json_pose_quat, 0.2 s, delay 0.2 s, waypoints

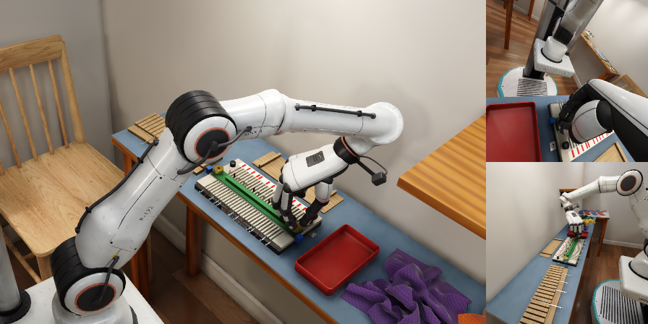R 540 -85 63, -1 -1 -100, -81 59 0, 6, tips 22 53 176, 33 80 178, 9 81 177, -14 57 93, -30 55 84. Base. Camera -182 -648 936, 53 57 -62, 77 -63 8
{"arm": {"position": [0.540, -0.085, 0.063], "rotation": [0.008, 0.454, -0.891, 0.002], "gripper": 0.006, "thumb": [0.022, 0.053, 0.176], "index": [0.033, 0.080, 0.178], "middle": [0.009, 0.081, 0.177], "ring": [-0.014, 0.057, 0.093], "little": [-0.030, 0.055, 0.084]}, "base": [0.000, 0.000, 0.000]}

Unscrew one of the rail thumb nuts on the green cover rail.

{"arm": {"position": [0.541, -0.085, 0.055], "rotation": [0.002, 0.630, -0.776, -0.003], "gripper": 0.010, "thumb": [0.021, 0.051, 0.177], "index": [0.034, 0.083, 0.178], "middle": [0.009, 0.083, 0.178], "ring": [-0.014, 0.057, 0.094], "little": [-0.029, 0.055, 0.084]}}
